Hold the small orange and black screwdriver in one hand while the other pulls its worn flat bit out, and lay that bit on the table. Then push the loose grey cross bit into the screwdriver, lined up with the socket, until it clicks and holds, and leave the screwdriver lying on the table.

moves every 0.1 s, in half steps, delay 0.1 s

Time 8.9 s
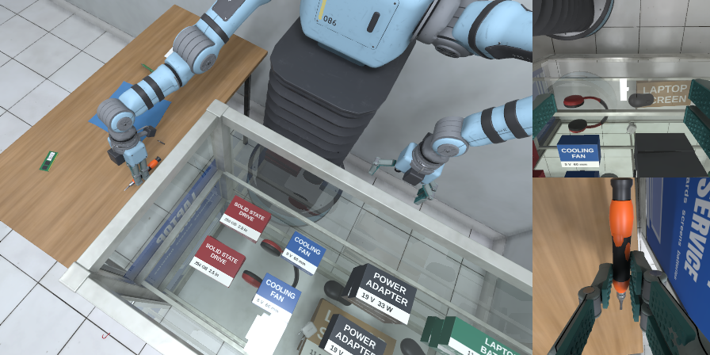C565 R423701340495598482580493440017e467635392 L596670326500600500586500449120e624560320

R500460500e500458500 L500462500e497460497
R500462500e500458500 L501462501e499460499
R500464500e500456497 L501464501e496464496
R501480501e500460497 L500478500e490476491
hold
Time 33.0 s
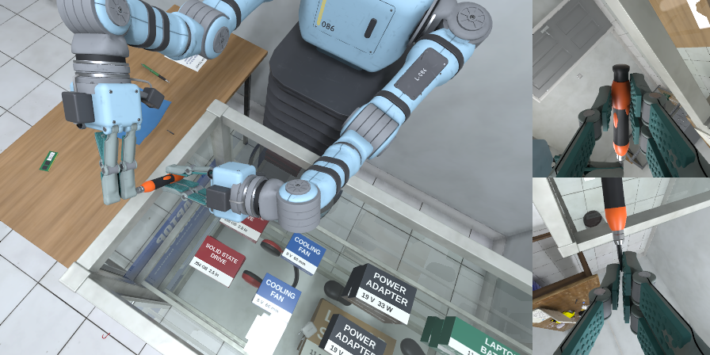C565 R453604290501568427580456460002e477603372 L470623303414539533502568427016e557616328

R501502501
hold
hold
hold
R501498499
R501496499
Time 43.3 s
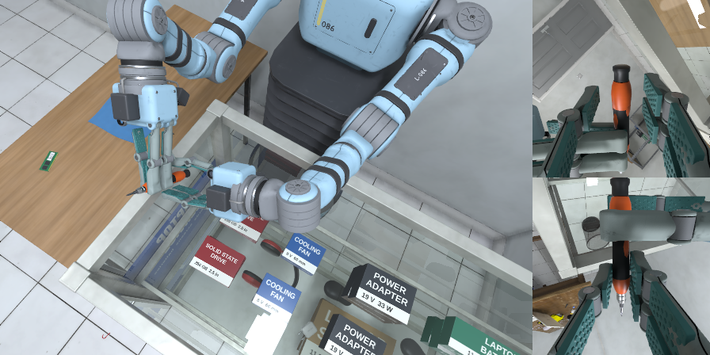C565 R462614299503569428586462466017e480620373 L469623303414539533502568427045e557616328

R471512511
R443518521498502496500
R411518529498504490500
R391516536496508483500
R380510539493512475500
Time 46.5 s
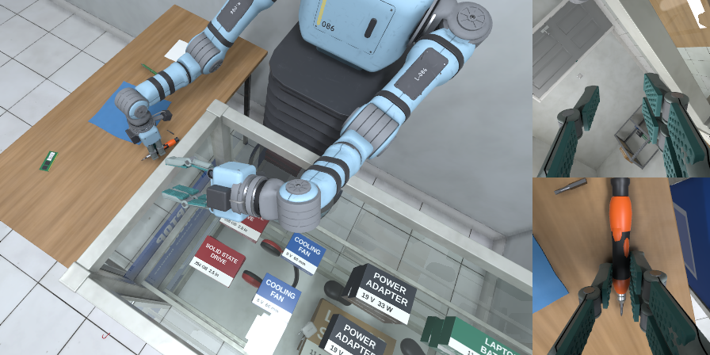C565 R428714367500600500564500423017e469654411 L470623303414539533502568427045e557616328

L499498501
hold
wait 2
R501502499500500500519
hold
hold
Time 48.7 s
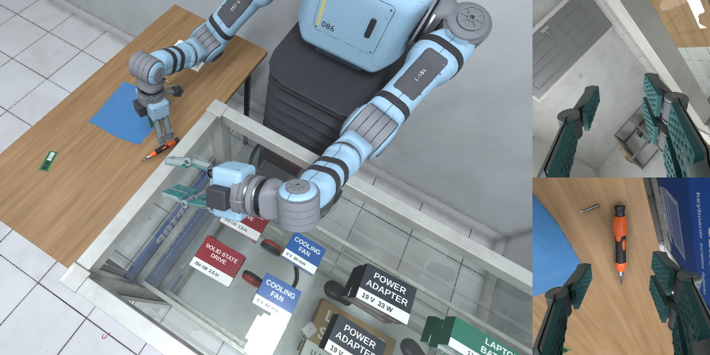C565 R434693372489599491564500423060e469658425 L469623304414539533502568427045e557616328

hold
hold
hold
hold
hold
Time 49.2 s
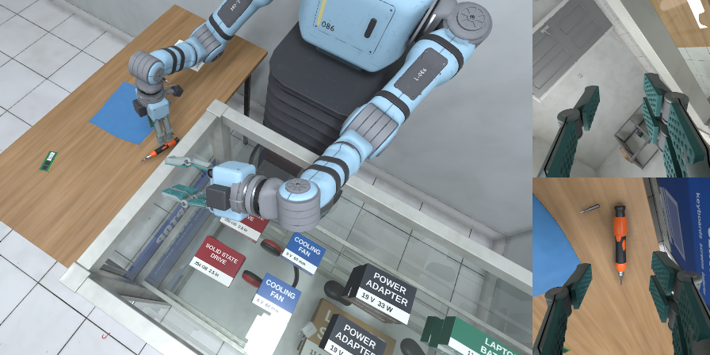C565 R434693372489599491564500423060e469658425 L469623304414539533502568427045e557616328

hold
hold
hold
hold
hold
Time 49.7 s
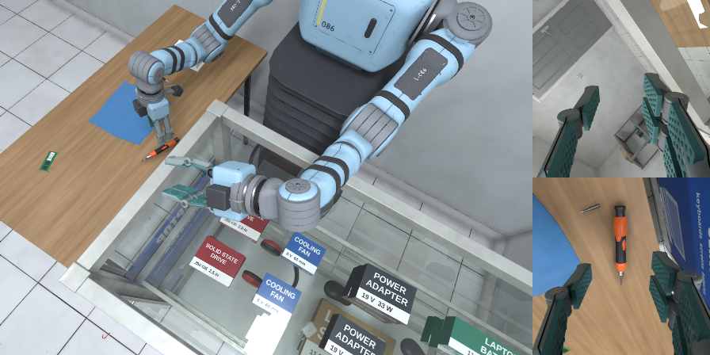C565 R434693372489599491564500423060e469658425 L469623304414539533502568427045e557616328

done
